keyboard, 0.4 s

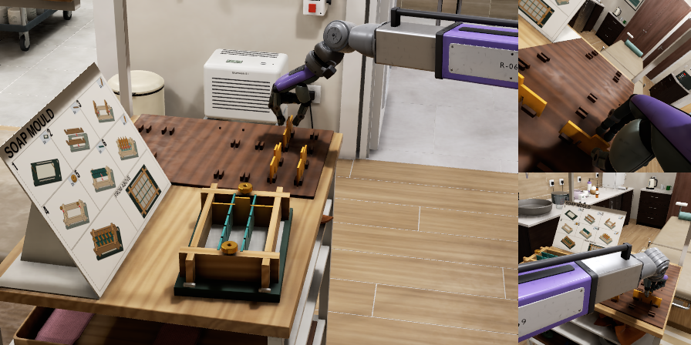R 74 785 1818, 0 100 0, -98 0 20, 18, tips 15 31 122, 24 63 123, 6 64 123, -8 31 78, -18 32 70. Base. Camera 851, 0 45 89, 100 -1 0

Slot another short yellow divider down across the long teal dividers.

> f1 x7 thumb 0 5 0 index 0 -5 -1 middle -1 -2 0
